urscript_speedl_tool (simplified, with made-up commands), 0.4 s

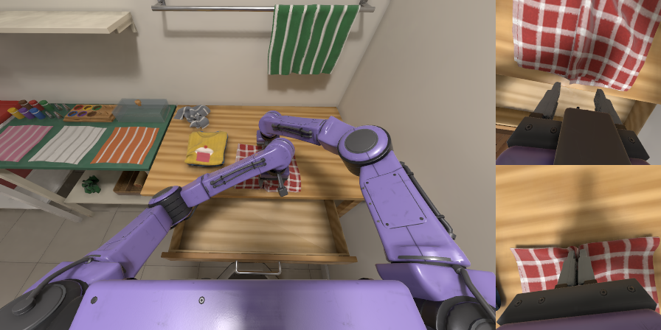R 85 625 553, 0 96 29, 100 0 0, 9. L 88 585 333, 0 99 11, 100 0 0, 66. Base. Head 0 54. Camera 1461, 0 81 58, 100 0 0

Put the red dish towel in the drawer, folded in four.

right: speedl(in_tool([0.000, 0.000, 0.000, 0.00, 0.00, 0.00]), a=5)
right: rq_move(244)
left: speedl(in_tool([0.010, -0.005, 0.004, 0.00, 0.00, 0.00]), a=5)
left: rq_move(84)
set_base([0.000, 0.000, 0.000])
set_head([0.00, 0.00])
